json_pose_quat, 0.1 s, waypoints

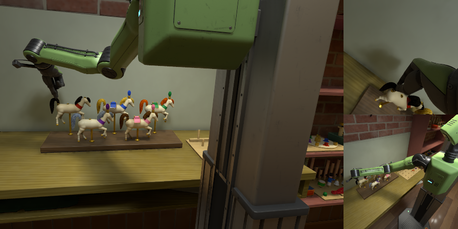R 420 -656 205, -20 -12 -97, -3 -99 13, 0, tips 15 40 125, 16 53 126, 6 43 74, -10 40 66. Base. Camera 168 446 412, -22 -94 -25, -98 21 7
{"arm": {"position": [0.420, -0.656, 0.205], "rotation": [0.062, 0.993, -0.019, -0.100], "gripper": 0.000, "thumb": [0.015, 0.040, 0.125], "index": [0.016, 0.053, 0.126], "middle": [0.006, 0.043, 0.074], "ring": [-0.010, 0.040, 0.066]}, "base": [0.000, 0.000, 0.000]}

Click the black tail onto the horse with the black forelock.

{"arm": {"position": [0.420, -0.656, 0.200], "rotation": [0.061, 0.993, -0.018, -0.099], "thumb": [0.016, 0.051, 0.121], "index": [0.018, 0.043, 0.122], "middle": [0.006, 0.043, 0.071], "ring": [-0.010, 0.040, 0.063]}}
